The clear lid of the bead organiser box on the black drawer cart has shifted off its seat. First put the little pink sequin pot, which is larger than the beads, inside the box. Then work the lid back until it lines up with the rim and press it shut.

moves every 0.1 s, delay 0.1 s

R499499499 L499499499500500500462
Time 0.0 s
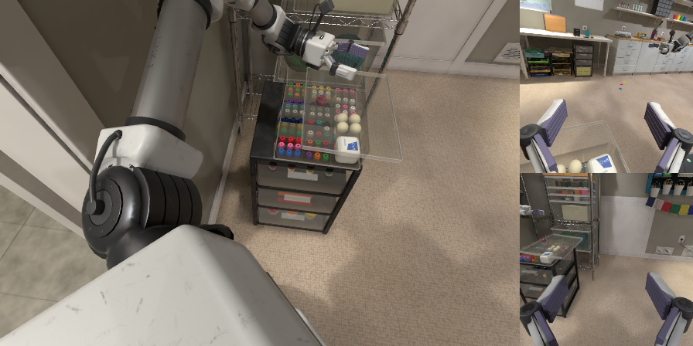C557 R664600244502507600600492498096e624539153 L562601391587507451452491413096e479543372

L498498501501500502500
L496497503502501506500
L494495505502502511500
L492494507501502515500
L491492510502501518500
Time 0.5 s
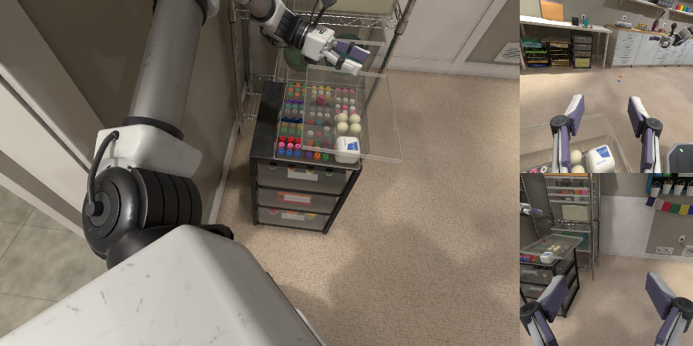C557 R664600243502507600600492498096e624539152 L561600393584519450452487413058e477540371

L490492511503499520500
L490492511503498521500
L490492511503497520500
L490492511504495520500
L490493510505494519500
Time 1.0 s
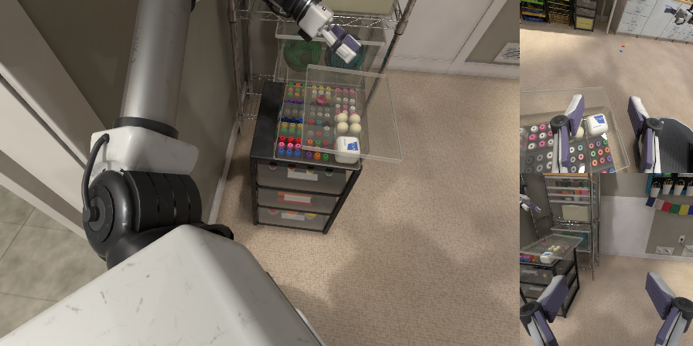C557 R664600243502507600600492498096e624539152 L556597398576546454460476411058e474534368

L490493510505493519500
L490492511505492518500
L491492512506491517500
L491492511507490517500
L490492511508489516500
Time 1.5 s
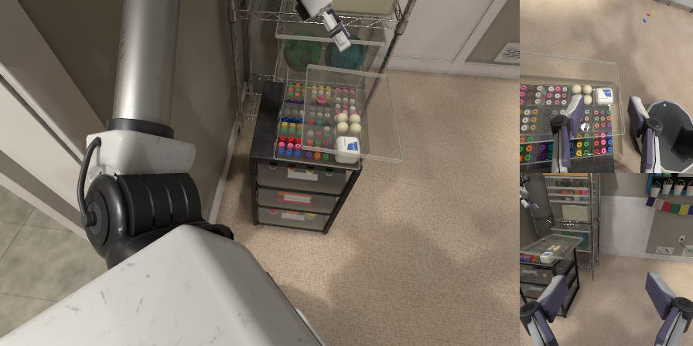C557 R664600243502507600600492498096e624539152 L551593405561574471483476404058e472524363

L490492511508489515500
L489492511509488514500
L489491512510487514500
L489491511510487513500
L490491512510487511500
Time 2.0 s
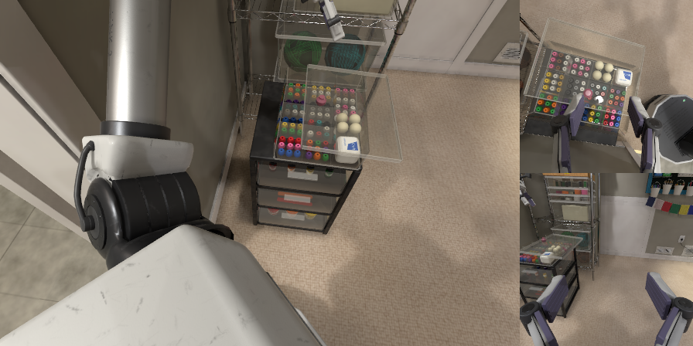C557 R664600243502507600600492498096e624539153 L546589411545589495509490401058e472517358

L491492510509489509500
L492494508508491506500
R499499500 L495496505505494504500
L497498502503497502500
hold
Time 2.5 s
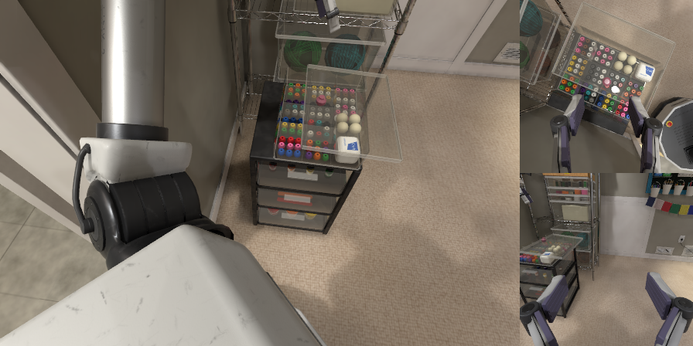C557 R664600244502507600600492498096e624539153 L544587415536593510523502403058e472513355

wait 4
L499499499
L498499499
hold
hold
hold
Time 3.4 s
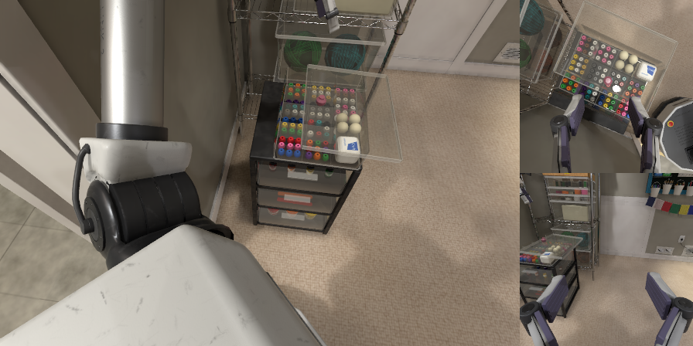C557 R664600244502507600600492498096e624539153 L543587415536593511523502403058e471513354

hold
R499503499e501504503 L499503499e504505501
R499509499e501510503 L499509499e503511501
R499516499e501517503 L499516499e503518501
R500521500e502521505 L499521500e503523501
R499526500e503525506 L499527500e504525502
R499527500e503525506 L499527500e504525502
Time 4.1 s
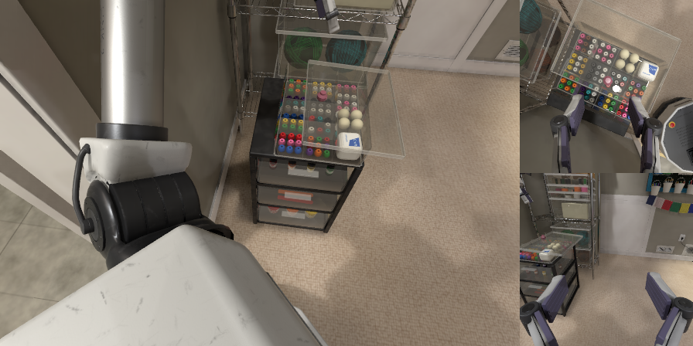C557 R664601244502507600600492498096e624540154 L543587415536593511523502403058e471514355

R499524499e502524504 L499524499e503524501
R499521499e501523503 L499521499e503523500
R499521499e501522503 L499521499e503523501
R499521499e501522504 L499521499e503523501
R500520500e501521503 L499520499e503522501
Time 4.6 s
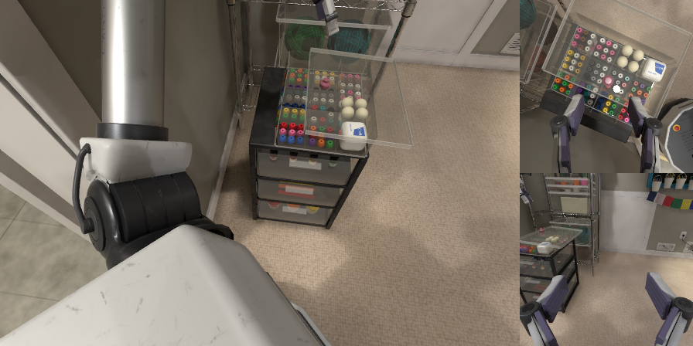C557 R664602244502507600600493498096e624541154 L543589415536593511523502403058e471514355

R499521499e501522503 L499522499e503524501
R499521499e501522503 L499521500e503523501
R499521499e501522503 L499521500e503523501
R500520500e501522503 L499520499e503523500
R499521500e501522503 L499521499e503524500
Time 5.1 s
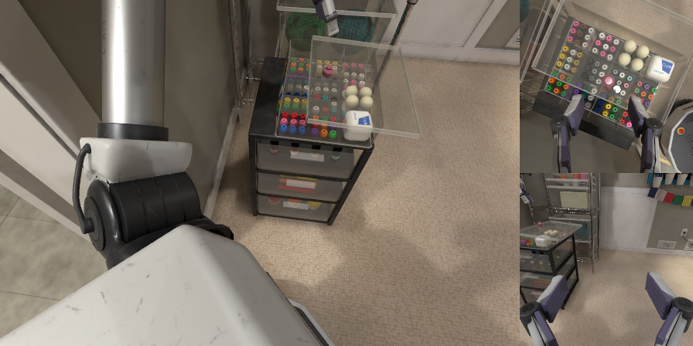C557 R664602244502507600600493498096e624541154 L543589415536593511523502403058e471515355

R499521499e501522502 L499521499e503524501
R499518499e500521501 L499518500e503522500
R499512499e499517499 L499512499e503519499
R499505500 L500505499
hold
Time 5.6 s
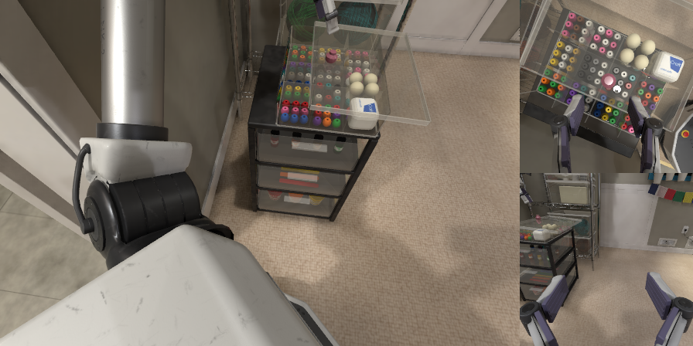C557 R664601244502507600600492498096e624539153 L543587415536593510522502403058e471513354

hold
hold
hold
hold
L501511500
